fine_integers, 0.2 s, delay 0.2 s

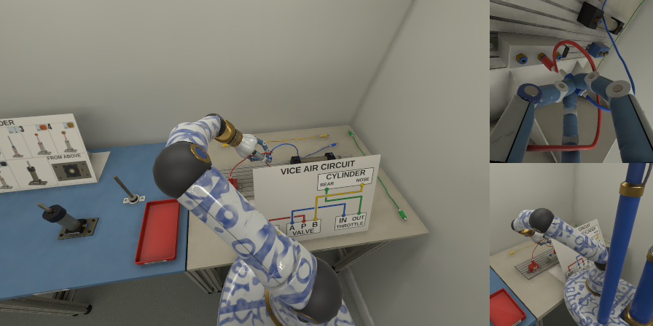R 508 -14 160, -7 -74 -67, -12 -66 74, 1, tips 0 -2 144, 11 4 145, -11 4 146. Base. Head -8 50. Camera 17 141 735, 64 -9 -77, -14 -99 0
50812,-1412,16049,23005,-1806,-181,78,0,-242,14378,1058,427,14542,-1061,398,14566,0,0,0,-1403,8714

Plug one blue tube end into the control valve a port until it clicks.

50554,-1343,15631,22996,-1782,-157,0,0,358,13978,-242,-173,13742,339,-202,13766,2,2,1,-1397,8697
